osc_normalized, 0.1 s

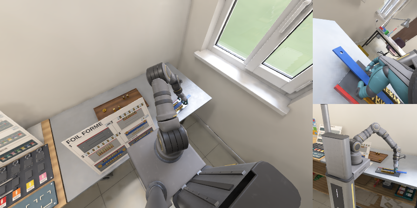R 283 -325 25, 3 -6 -100, -99 -12 -3, 20, tips 13 16 91, 14 62 92, 5 37 62. Base. Head -34 58. Camera -3 119 766, 44 -30 -84, -57 -82 0

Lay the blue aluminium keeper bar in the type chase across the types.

[-0.001, -0.023, 0.039, -0.011, 0.007, 0.000, 0.50, 0.000, 0.000, 0.000, 0.000, 0.000, 0.000, 0.000, 0.000, 0.000, 0.000, 0.000, 0.000, 0.000, 0.000]
